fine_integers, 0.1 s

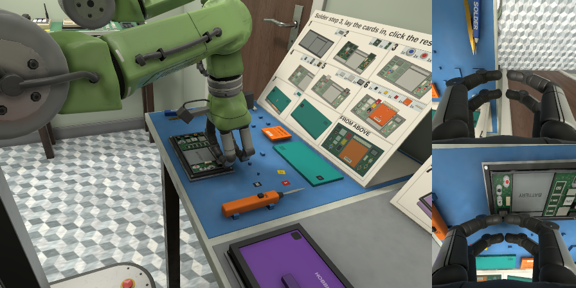R 376 -60 20, 14 0 -99, 0 100 0, 2, tips 18 -10 130, 18 8 131, -18 8 130, -18 -8 131. L 455 256 84, 1 0 -100, 0 100 0, 6, tips 19 11 130, 18 -11 130, -18 -11 131, -18 11 130. Base. Camera 147 -485 350, 36 77 -53, 92 -39 6
37584,-5979,2043,-26,29966,65,227,1848,-1008,13034,1842,820,13062,-1842,826,13038,-1842,-800,13056,45532,25648,8421,49,31357,6,613,1895,1123,13012,1842,-1090,13016,-1842,-1077,13055,-1842,1098,13018,0,0,0

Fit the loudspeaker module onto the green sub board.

37560,-6030,1510,-24,29961,59,0,1848,-609,13034,1842,469,13057,-1842,476,13032,-1842,-456,13050,45503,25637,8440,49,31354,7,603,1894,1066,13033,1842,-1040,13037,-1842,-1082,13014,-1842,1058,13009,8,3,0
